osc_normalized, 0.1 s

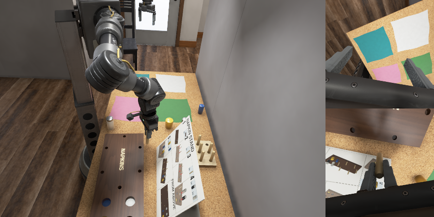R 149 -541 186, 0 0 -100, -8 100 0, 15. L 419 290 447, 0 0 -100, 57 -82 0, 110. Base. Camera -81 -1175 934, 32 69 -65, 92 -38 6

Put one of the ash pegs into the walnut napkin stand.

[-0.068, -0.090, -0.029, 0.005, 0.001, 0.001, 0.98, 0.000, 0.000, 0.000, 0.000, 0.000, 0.000, -1.00, 0.000, 0.000, 0.000]
